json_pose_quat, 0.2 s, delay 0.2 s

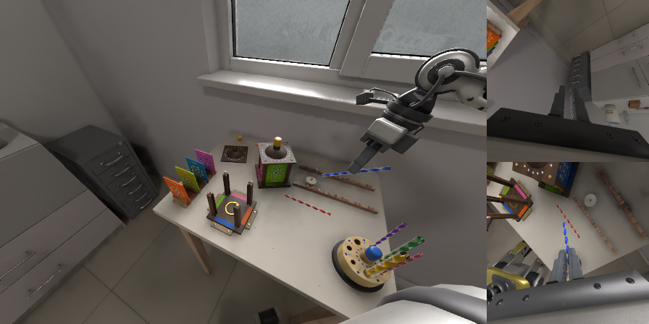R 321 -351 198, 1 26 -97, 37 -90 -24, 6. L 390 421 255, 57 1 -82, -2 100 0, 12. Base. Camera 120 -21 472, 71 -18 -68, -25 -97 0
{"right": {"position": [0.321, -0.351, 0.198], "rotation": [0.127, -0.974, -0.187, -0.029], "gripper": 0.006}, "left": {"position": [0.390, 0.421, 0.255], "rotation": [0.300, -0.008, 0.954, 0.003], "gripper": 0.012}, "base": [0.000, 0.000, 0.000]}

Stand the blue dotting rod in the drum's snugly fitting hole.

{"right": {"position": [0.269, -0.323, 0.215], "rotation": [0.114, -0.982, -0.107, 0.105], "gripper": 0.000}, "left": {"rotation": [0.299, -0.008, 0.954, 0.002]}}
